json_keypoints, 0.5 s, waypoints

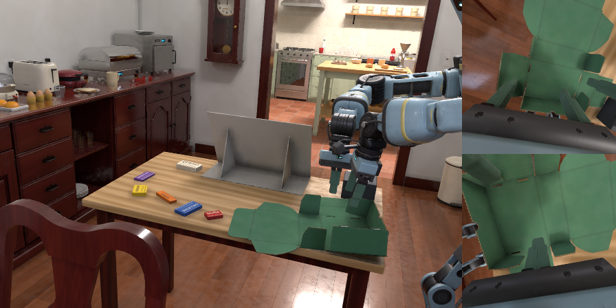R 531 -17 122, 7 21 -98, 99 -11 4, 0. L 517 134 173, 15 -9 -99, -10 -99 7, 85. Base. Camera 846 1183 619, 1 -95 -32, -100 -3 5
{"right": {"points": [523.3, -42.9, 238.7, 521.3, -16.4, 121.2, 541.1, -18.5, 122.1]}, "left": {"points": [498.9, 144.3, 290.9, 511.3, 81.9, 176.3, 522.2, 186.3, 169.0]}, "base": [0.0, 0.0, 0.000]}

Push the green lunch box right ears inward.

{"right": {"points": [419.5, -115.6, 235.2, 423.0, -87.4, 118.1, 442.8, -89.6, 119.9]}, "left": {"points": [504.8, 72.4, 194.0, 516.1, 17.2, 75.7, 526.8, 121.9, 74.7]}, "base": [-0.3, -0.2, 0.000]}
